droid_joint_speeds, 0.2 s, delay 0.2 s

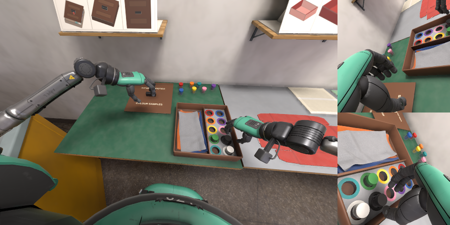R joints 93 89 -114 136 48 -36 22, 379 -229 117, 11 -7 -99, 77 63 4, 35, tips 15 21 124, 24 72 125, 6 72 125, -10 40 66, -22 39 59. L joints 31 64 -25 121 -93 56 160, 455 163 227, 13 -20 -97, -54 81 -24, 50, tips 15 -14 124, 21 -79 126, 4 -79 125, -13 -79 122, -28 -82 109. Torso joints 272. Base. Head 8 46. Camera 120 11 560, 62 10 -78, 14 -99 -1

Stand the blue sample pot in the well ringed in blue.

[-0.01, -0.16, 0.10, -0.02, -0.38, -0.29, 0.72, 0.57, -0.001, -0.007, 0.000, 0.000, 0.010, 0.000, 0.000, 0.010, 0.000, 0.000, 0.000, 0.000, 0.000, 0.000, 0.000, 0.00, 0.00, 0.00, 0.00, 0.00, 0.00, 0.00, 0.48, 0.000, 0.000, 0.000, 0.000, 0.000, 0.000, 0.000, 0.000, 0.000, 0.000, 0.000, 0.000, 0.000, 0.000, 0.000, 0.000, 0.000, 0.000, 0.00, 0.00, 0.00]
